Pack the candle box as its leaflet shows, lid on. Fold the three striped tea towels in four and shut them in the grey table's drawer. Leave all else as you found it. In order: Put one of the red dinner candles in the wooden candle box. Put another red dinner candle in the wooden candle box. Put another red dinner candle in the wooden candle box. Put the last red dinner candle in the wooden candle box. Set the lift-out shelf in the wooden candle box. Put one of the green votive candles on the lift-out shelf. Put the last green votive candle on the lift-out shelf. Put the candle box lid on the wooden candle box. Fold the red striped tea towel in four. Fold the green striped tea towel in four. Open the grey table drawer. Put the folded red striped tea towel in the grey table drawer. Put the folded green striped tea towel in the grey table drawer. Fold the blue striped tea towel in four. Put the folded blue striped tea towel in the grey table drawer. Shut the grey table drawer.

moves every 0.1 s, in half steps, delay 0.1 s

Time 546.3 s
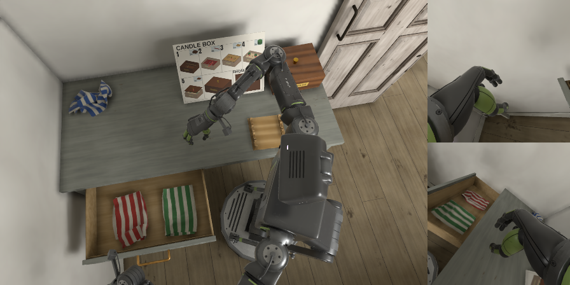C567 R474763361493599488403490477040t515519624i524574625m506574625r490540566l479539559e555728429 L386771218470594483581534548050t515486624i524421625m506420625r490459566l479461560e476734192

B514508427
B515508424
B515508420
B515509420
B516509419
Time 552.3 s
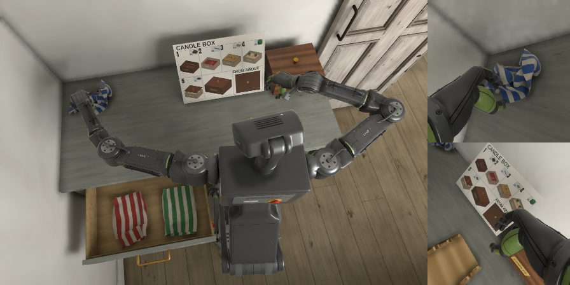C567 R554763414486599501440490579040t515519624i524574625m506574625r490540566l479539559e648728370 L337793413500600500571500429035t515478624i524428625m506428625r490459566l479461560e399737334

Li500499500
Ll500500499
hold
Lt500499500
L500500498t500500501
L500506498t500499500
L501514496t500501500i500501500
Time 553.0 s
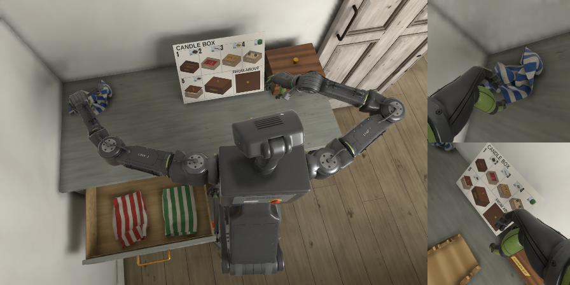C567 R554763414486599501440490579040t515519624i524574625m506574625r490540566l479539559e648728370 L336793413500600500570500429036t515478625i524427625m506428625r490459566l478461559e399737335

L499518496500502500500t500499499i500499500
L499524496i500501500m500501500
L499528496500504500500i500499500m500499500
L499530496t500496500i500502500m500502500
L499530496500502500500t500501500i500499500m500499500e505504512
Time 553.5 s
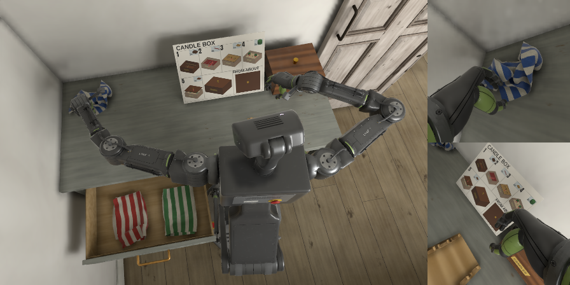C567 R554763414486599501440490579040t515519624i524574625m506574625r490540566l479539559e648728370 L336801412500600500569500427035t515477624i524427625m506428625r490459566l478461559e400740337

L499526496500502500500t500496500i500503500m500503500e505506512
L499520496502502500500t500502500i500499500m500499500
L501516496t500496500i500503500m500502500
L500508498500502500500t500502500i500501500m500500501
Li500500501
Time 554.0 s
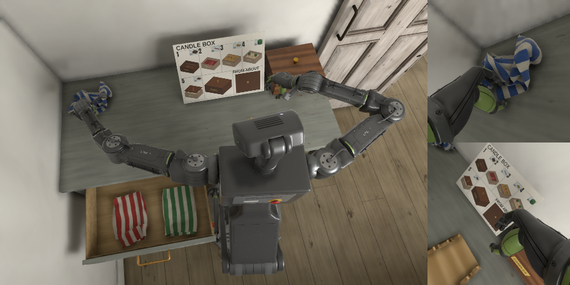C567 R554763414486599501440490579040t515519624i524574625m506574625r490540566l479539559e648728370 L335807412500600501568501426030t515475624i524430625m506429625r490459566l478461559e400742339

Lm500499500
L503506497i500499500
Li500498500
Lt500501500i501500500
Lt500496500i500503500m500502500
Lt500499500i500501500m500501500
Lt501493499i499503500m500503499
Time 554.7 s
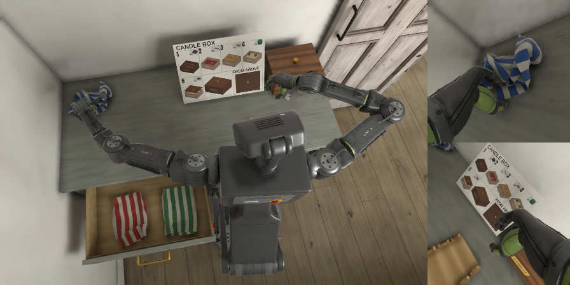C567 R554763414486599501440490579040t515519624i524574625m506574625r490540566l479539559e648728370 L335807412500600501567501426030t515476624i524431625m506430625r490459566l478461559e400742339

Lt500499500i500501500m500501500
Lt500495500i500502500m500502500
Lt501488497i499507499m500506499r500500497l501500498
Lt502481494i499510498m500509497
Lt501485495i499510498m500508497r500500497l501499497
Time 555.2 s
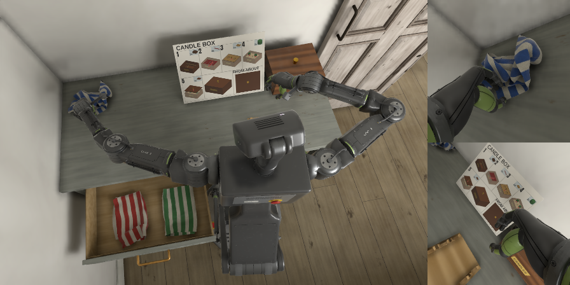C567 R554763414486599501440490579040t515519624i524574625m506574625r490540566l479539559e648728370 L335807412500600501567501426016t516466622i523434625m506435624r490459564l479461558e400742339

Lt500493498m500504499r500500497
Lt500500501i500503500l501500498
Lt500503502m500500501r500500497l500500498
Lm500500501l500500498
Lt500502502r500499497l500500498
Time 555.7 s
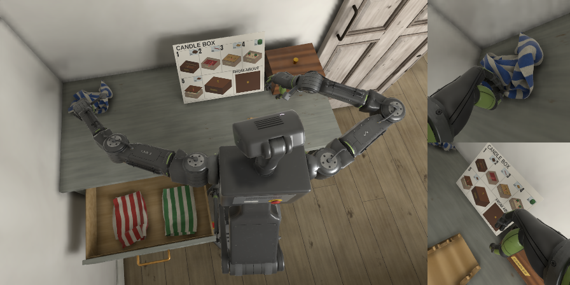C567 R554763414486599501440490579040t515519624i524574625m506574625r490540566l479539559e648728370 L335807412500600501567501426001t516457620i523441623m506442622r490460560l479460555e400742339

Ll500499498
Lt500500501i500501501m500501501r500499498l500499498
Lt500497499i500502500m500502500
Lt500495498i500504500m500503500r499499499l500499499
Lt501493497i500505499m500504499r499499499l500499499
Lt501493497i499505499m500504499
Lt501491496i499506498m500505498r500499499
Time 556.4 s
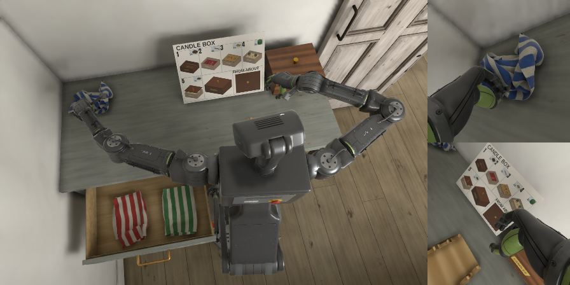C567 R554763414486599501440490579040t515519624i524574625m506574625r490540566l479539559e648728370 L335807412500600501567501426000t516454620i523445623m506445623r490458557l478458551e401742339

Lt501489496i499507498m500505498
Lt501489496m499505498
Lt502488495i499508497m499506497
Lt502488494i498509497
hold
Lm500506498
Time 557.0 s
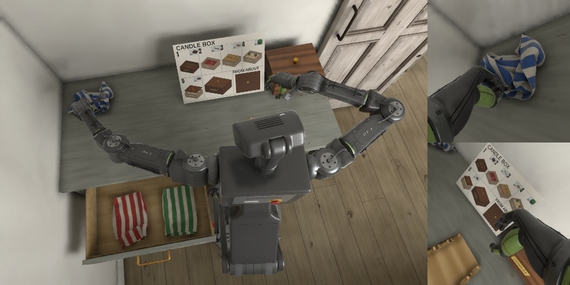C567 R554763414486599501440490579040t515519624i524574625m506574625r490540566l479539559e648728370 L335807412500600501567501426000t516452620i523446624m505448622r490457556l478458551e401742339

Lt502488495
hold
Lt502487494i499509496m500506497
Li499510497
hold
Lm500507497
Lt502486494
hold
L505504497i497510496
L507502496t501485493m499507496
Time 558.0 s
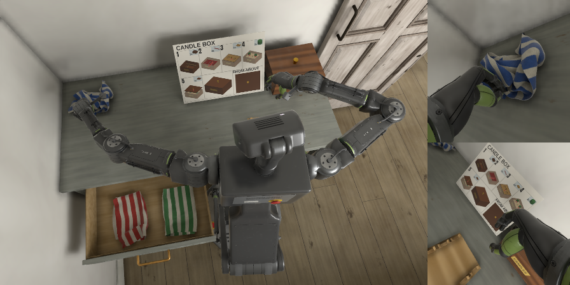C567 R554763414486599501440490579040t515519624i524574625m506574625r490540566l479539559e648728370 L335807412500600501567501426000t516452621i524447625m507449623r490457556l478458551e400742339

L510496494m499508496
L513488491
L516476487i498511495
L520466485t501484493
L522462485
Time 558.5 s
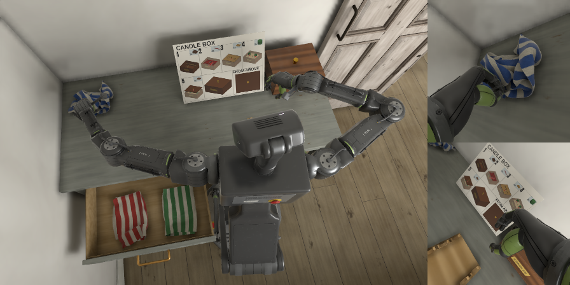C567 R554763414486599501440491579040t515519624i524574625m506574625r490540566l479539559e648728370 L337804410500600500567500426000t517452621i524446625m507450623r490457556l478458551e398738332

L522462485i497511496
L522462487t501484492
L520466487m498508496
L518470488i497512495
L513480491
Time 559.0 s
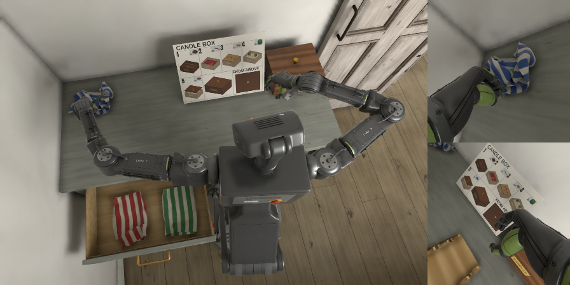C567 R554763414486599501440490579040t515519624i524574625m506574625r490540566l479539559e648728370 L342795406500600500567500426000t516451621i524446625m506450623r490457556l478458551e397734323

L508486494t501487494i497511496m500506497r500499499l500499499
Lt500496498i499506498m500502499r500499498l500499498
Lt499505501i500501499m501498501r500499498
Lt499505501i500501499m500498501r500500501l501501501
Li500501500m500498501r500501503l501502503
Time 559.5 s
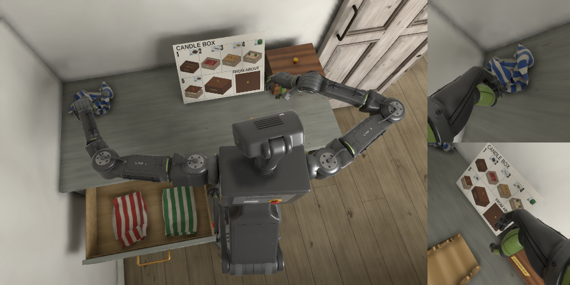C567 R554763414486599501440490579040t515519624i524574625m506574625r490540566l479539559e648728370 L344793405500600500567500426000t516454622i524446625m506449624r490456554l478457549e397734321

Lr500502504l501502504
Lr500501504
L500496498t499502501r500501502
L496498499t499504501i499499500m500498501r500500502l501501502
L490498498t499512502i500491501m501491501r500500502l501502503
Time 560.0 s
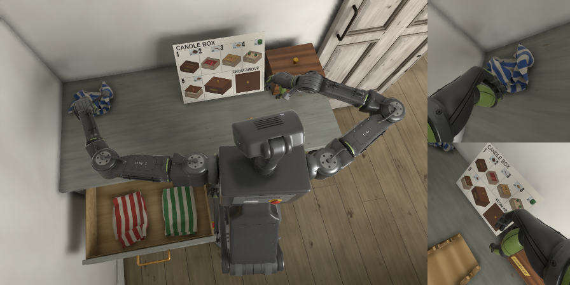C567 R554763414486599501440490579040t515519624i524574625m506574625r490540566l479539559e648728370 L343793405500600500567500426000t515457623i524446626m505448625r490458559l479460554e397734322

L484498498t499512501i500490500m501489500r500503504l500501505
L478500497t500513501i500489500m501488500r500503504
L474500496t500512500i500489499m500488500r500501503
L474500497l500500502
L476500496t500512500i500488500m500488500r500499501
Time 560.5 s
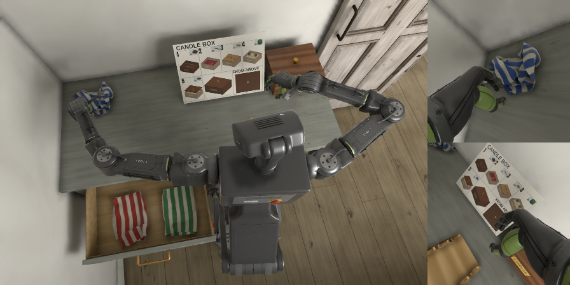C567 R554763414486599501440490579040t515519624i524574625m506574625r490540566l479539559e648728370 L337794405500600500567500426028t515475624i524432625m506431625r490461564l479461559e397735327

L481500495t500508500i500492500m500492500r500499501
L488498497t500508500i500492500m500492500
L494496499r500500501
hold
hold
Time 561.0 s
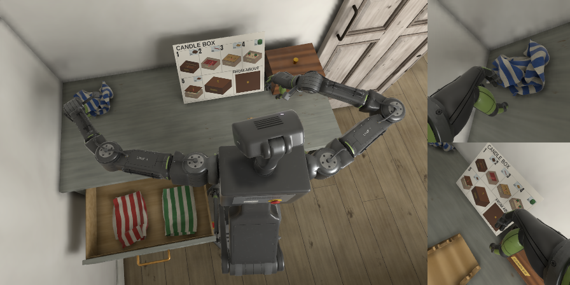C567 R554763414486599501440490579040t515519624i524574625m506574625r490540566l479539559e648728370 L333794405500600500567500426051t514486624i524420625m506420625r490460566l478461560e398736329

hold
hold
L506500500500504500500t501500500i500501500m500501500
L511502499500508500500t501496500i500504500m500504500
L518506501500514500500t501492500i499503500m500503500r500500499l500500499
L527510501498520500500t500495500i500504500m500504500r499500500
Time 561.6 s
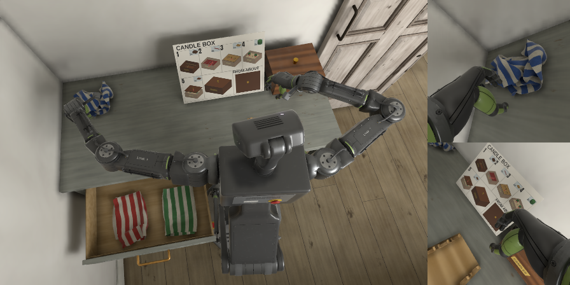C567 R554763414486599501440490579040t515519624i524574625m506574625r490540566l479539559e648728370 L335795405500600500562499422045t515483624i524423625m506422625r490460566l478461560e398736329

L534516503496526499500t500496500i500505500m500505500
L536518503497528497500t500497500m500505500r500500501
L531522502499524498500i500505500m500505500l501500500
L522526502499518498500t500497500i500504500m500504500
L514528503t500495499m500503499r500499499
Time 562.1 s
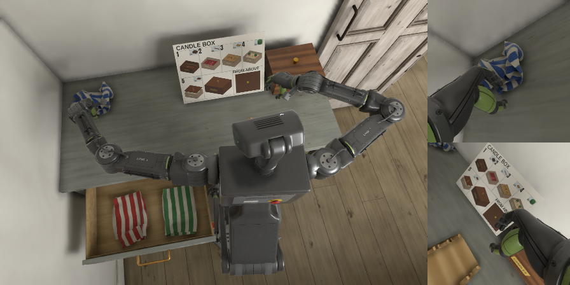C567 R554763414486599501440490579040t515519624i524574625m506574625r490540566l479539559e648728370 L343802406502600496543496410033t516478624i524429625m506429625r490460566l479461559e398738328

L505528503500502500500t499498500m500501500r500499500
L502520500t500493499i499504499m500504499r500500499l500500499
L500510498t500502500i499500500m500499500r500500501l500500501
L503502495t500502500i500499500m500499500
L507500489t500503501m500498501l500500501
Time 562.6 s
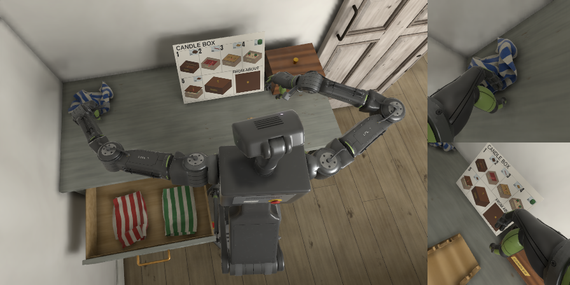C567 R554763414486599501440490579040t515519624i524574625m506574625r490540566l479539559e648728370 L343807407502600497542496410027t515474624i523432625m506432624r490460566l479461560e398739330

L509500482i501499501
L513502472r500500499
L517502465
L519502459
L519502459
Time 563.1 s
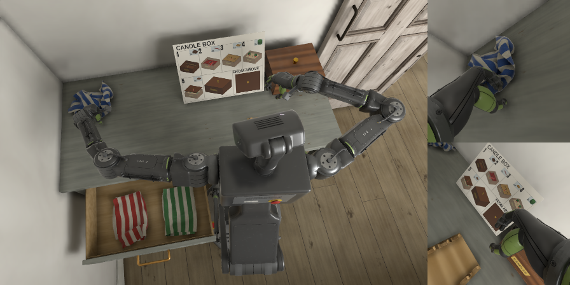C567 R554763414486599501440490579040t515519624i524574625m506574625r490540566l479539559e648728370 L347807400501600497543497410031t515476625i524429626m506430625r490460566l479461560e397735320

L521502460
L521502460i500502500
L521502460
L521502460i499502499
Re502500500 L521502460e503488464
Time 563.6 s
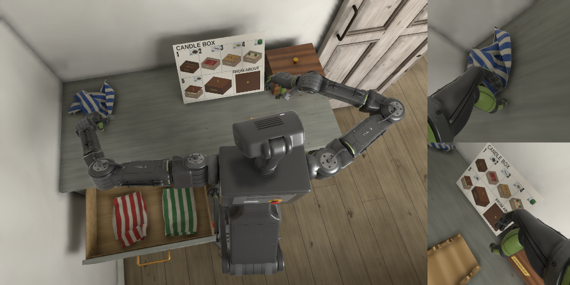C567 R554763414486599501440490579040t515519624i524574625m506574625r490540566l479539559e648728370 L351807390501600497543497410030t515476625i524431626m506430625r490460566l479461560e397730310

L519502459
L520500462
L521500460
L520500462
L517500465
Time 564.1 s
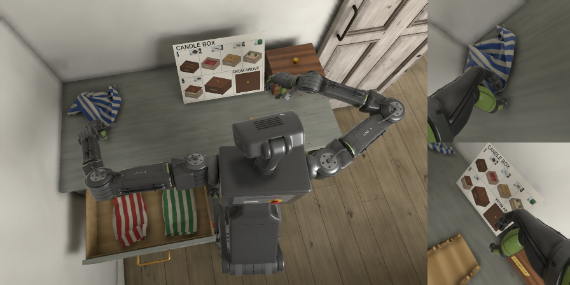C567 R554763414486599501440490579040t515519624i524574625m506574625r490540566l479539559e648728370 L356807380501600497543497410030t515476625i523431625m506431625r490460566l479461560e398725300

L514500470
L512500478
L508500485t500501500i501499501m501500500
L506496493
L503490497t500502500i501497501m501497501
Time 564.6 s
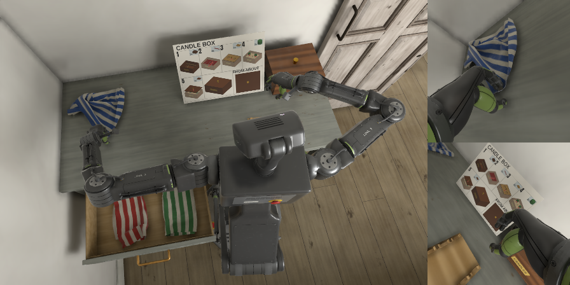C567 R554763414486599501440490579040t515519624i524574625m506574625r490540566l479539559e648728370 L358807375501600497542497410031t515476625i524430626m507431625r490460566l479461560e400723296

L502478499t500502500m500497500
L500466502t500504500i500495500m499495500
L491462502
L483464504t500504500i499496499m500496500
L474466506t500504500i499497499m500497500
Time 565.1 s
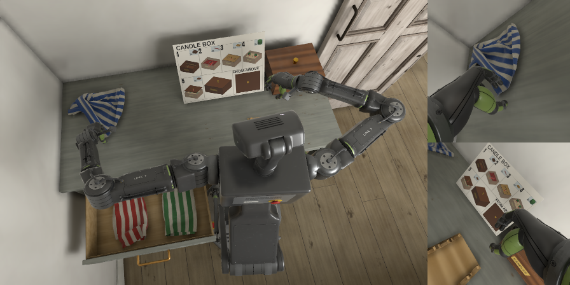C567 R554763414486599501440490579040t515519624i524574625m506574625r490540566l479539559e648728370 L356799375501600496543496410041t515480625i524425626m506425625r490460566l479461560e400722295

L471468507t500505500i500496500m500496500
L472472505t500504500
L476476504t500504500i500497500m500497500
L485482502t500502500
L491488502
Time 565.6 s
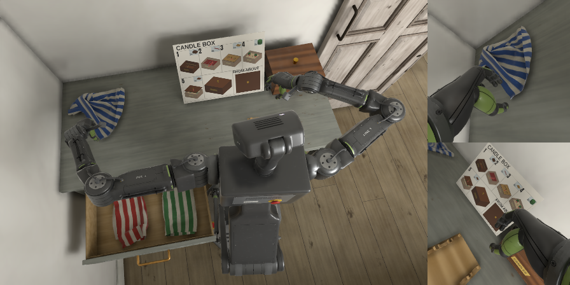C567 R554763414486599501440490579040t515519624i524574625m506574625r490540566l479539559e648728370 L349793377502600496542496410051t515486625i524420625m506420625r490460566l479461560e399724297

hold
L500496500
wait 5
L502498500
hold
hold
hold
L504500501500498500500
L505504503502496500500t500499500i500501500m500501500
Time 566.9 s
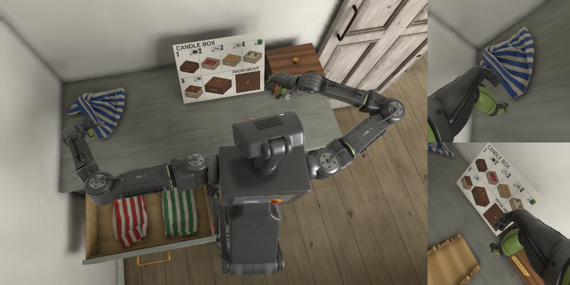C567 R554763414486599501440490579040t515519624i524574625m506574625r490540566l479539559e648728370 L348792377502600496543496410052t515486625i524420625m506420625r490460566l479461560e399724298

L508512508502490500500
L509520513501484502500
L513526516503480503500t500499500i500501500m500501500
L513528516503480503500
L511530513504484501500
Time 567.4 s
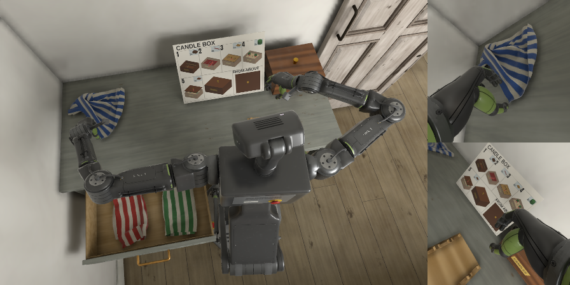C567 R554763414486599501440490579040t515519624i524574625m506574625r490540566l479539559e648728370 L350798380501600499555499416049t515485625i524421625m506421625r490460566l479461560e399723300

L508532508502492500500
L503532503
L500526500500498500500
L502518499
L502508499
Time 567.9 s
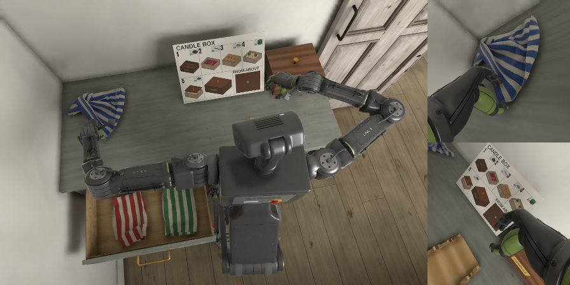C567 R554763414486599501440490579040t515519624i524574625m506574625r490540566l479539559e648728370 L351807382501600500559499420049t515485625i524421625m506421625r490460566l479461560e398725303

L503504497
hold
hold
Lt500499500
Lt501491499i500504500m500504500r500500499l500500499
Lt501483497i499508499m500507499r500500497l500500497
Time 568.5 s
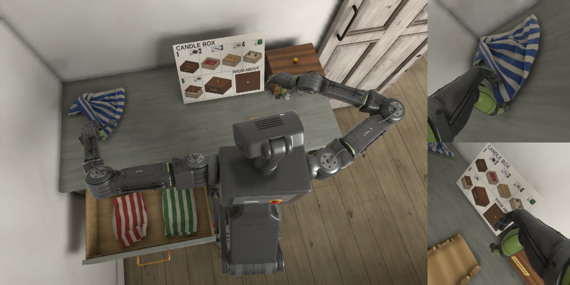C567 R554763414486599501440490579040t515519624i524574625m506574625r490540566l479539559e648728370 L351807382500600501560501420046t515483624i524422625m506422625r490460566l479461560e398725303

Lt501479496i499511499m500510498l501500497
L502502499t501486497i499510499m500509499r500500497
Lt500496500i500506500m500505500r500500497l501499497
Lt500503502
Lt499504502r500500498l500500498
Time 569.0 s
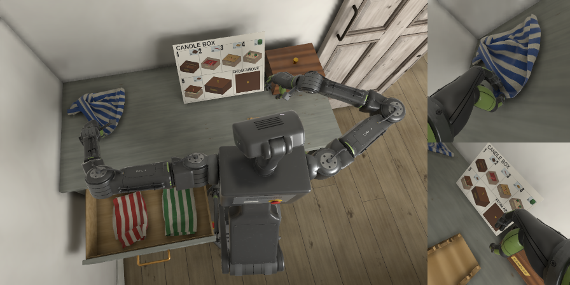C567 R554763414486599501440490579040t515519624i524574625m506574625r490540566l479539559e648728370 L351807382500600501560500420019t516467622i523433625m506433624r490460561l479460555e398725303

Lt499505501i501499500m500499501r499500500l501500500
Lt499509501i501497500m500496501r500500502l501501502
Lt499511501i501495500m500494501l500502503
Lt500510501i500495501m500494501r500500502l500501503
Lt500508501i500495501m500494501r500500502
Li500498501m500497501r500500502
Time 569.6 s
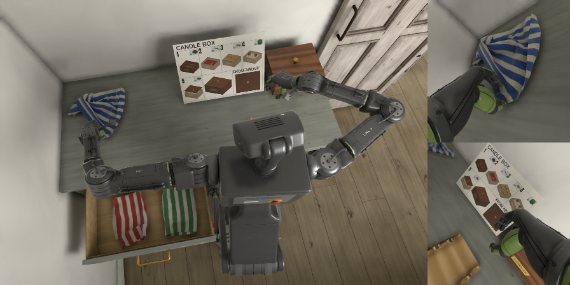C567 R554763414486599502440490579040t515519624i524574625m506574625r490540566l479539559e648728370 L351807382500600500560500420034t515477624i524428625m506429624r490460563l479462558e398725303

Lt500500501r500500503l500499502
Lt501493499i500502500m500502500r500500501l500499501
Lt501487498i500504499m500505499r500499498l500499498
Lt501485497i499506499m500506499r500500497
Lt501483495i499509498m500508498r500500497
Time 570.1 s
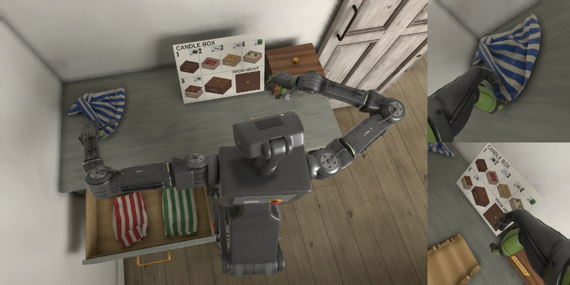C567 R554763414486599501440490579040t515519624i524574625m506574625r490540566l479539559e648728370 L351807382500600500560500420022t516468623i523431625m506432624r490459563l479460557e398725303

Lt501489497m500506499r500500497l501499498
Lt501493498i500506499m500505499l501499498
Lt500500501i500503500m500502500r500500497l500500498
Lt500500501m500502500r499500497l500500498
Lt499502502i500501501m500501501l500500498
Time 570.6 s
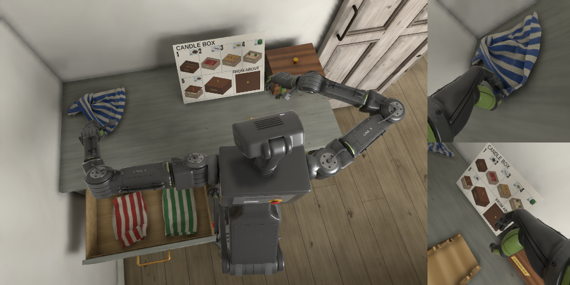C567 R554763414486599501440490579040t515519624i524574625m506574625r490540566l479539559e648728370 L351807382500600500560500420005t516459620i523439623m506438623r490460559l479460554e398725303

Lt500500501i500502500m500502500r500499498l500499498
Li500502500m500501500r500499498l500499498
Lt500498500i500503500m500502500
Lt500499500i500502500r500499499
Lt500493498i500504499m500504499r500498499
Lt501491497i499505499m500505499
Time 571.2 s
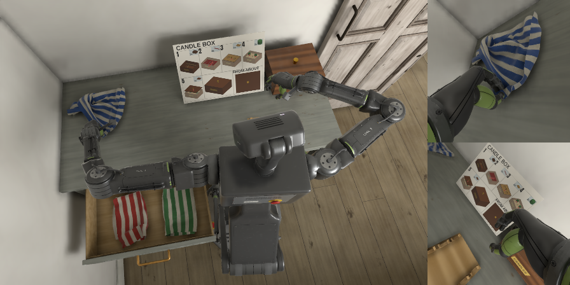C567 R554763414486599501440490579040t515519624i524574625m506574625r490540566l479539559e648728370 L351807382500600500560500420003t516459622i523441624m506441623r490458557l478459552e398725303

Lt501486494i499508498m499507497
Lt501486494m499507498
Lt501485493i499509497m499507497
Lt502484493m500507497l500500499
Lm500507497
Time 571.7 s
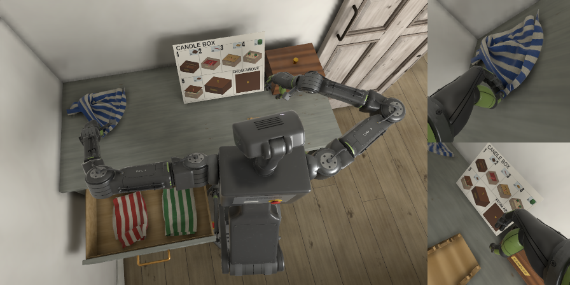C567 R554763414486599501440490579040t515519624i524574625m506574625r490540566l479539559e648728370 L351807382500600500560500420000t517457622i524443624m506444624r490457556l478459551e398725303

Li499509497
hold
Lt501483493m500508497
Li498510497
hold
Lt501482492m499509496
Li498511496
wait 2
L502498499
L505492497
L509484498
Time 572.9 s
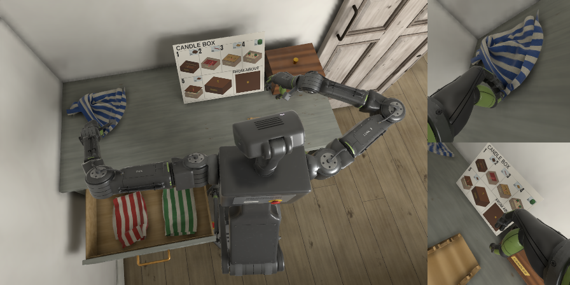C567 R554763414486599501440490579040t515519624i524574625m506574625r490540566l479539559e648728370 L351807382501600500560500420000t516457622i523443625m506445624r490457556l478459551e398725303

L513474499
L516466500t502481491
L515464500
L515464500
L516466500
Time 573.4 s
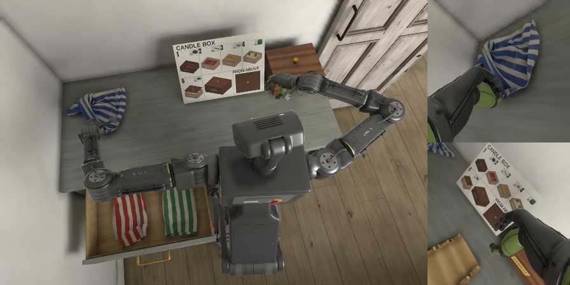C567 R554763414486599501440490579040t515519624i524574625m506574625r490540566l479539559e648728370 L354800382500600500560500420000t516457622i523443625m506445624r490457556l478459551e399722299

L515466500
L515470500
L511480499
L506488500e502502492
Le501504494
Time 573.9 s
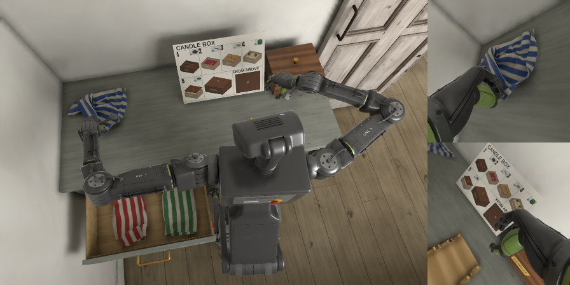C567 R554763414486599501440490579040t515519624i524574625m506574625r490540566l479539559e648728370 L357793382500600500560500420000t516457622i523443625m506445624r490457556l478459551e400720296

L502496500
hold
hold
L507494504
L512490511
